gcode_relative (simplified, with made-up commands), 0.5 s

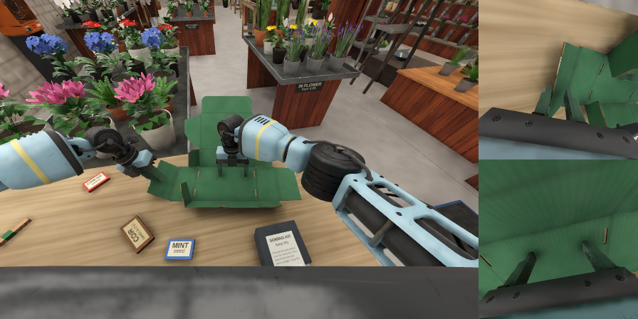R 545 25 16, -18 0 -98, 0 -100 0, 90. L 500 304 51, 1 -35 -94, 0 -94 35, 25. Base. Head 0 50. Camera 170 0 549, 64 0 -76, 0 -100 0

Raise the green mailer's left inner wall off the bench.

T2 G91 G1 X-0.5 Y-18.3 Z26.1 A0.0 B0.0 C0.0 S9.1
